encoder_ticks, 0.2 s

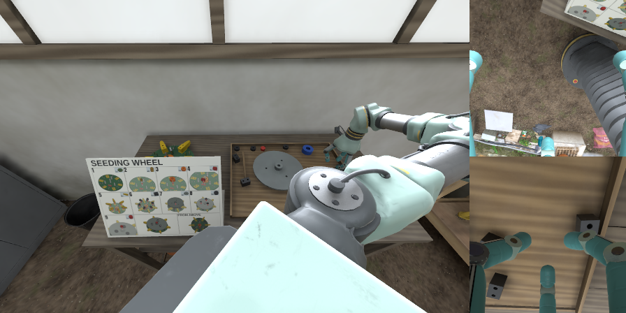R joints 83 125 -107 84 -106 80 -79, 31 -731 906, 0 0 -100, -97 -24 0, 41, tips 0 -29 147, 25 14 147, -25 14 147. L joints 117 35 -92 90 -114 129 -80, 496 189 1208, 0 0 -100, 0 -100 0, 142, tips 0 82 147, 71 -41 147, -71 -41 147. Torso joints 405. Base. Head -50 46. Camera 75 -64 1441, 45 -53 -72, -77 -64 0
2992,3467,835,3008,842,2962,1148,41,0,-29,147,25,14,147,-25,14,147,3379,2444,997,3066,750,3517,1142,142,0,82,147,71,-41,147,-71,-41,147,405,0,0,2048,1479,2571

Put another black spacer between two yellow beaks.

3020,3454,803,2857,876,2975,997,41,0,-29,147,25,14,147,-25,14,147,3372,2446,998,3072,748,3511,1148,142,0,82,147,71,-41,147,-71,-41,147,410,0,0,2048,1479,2571
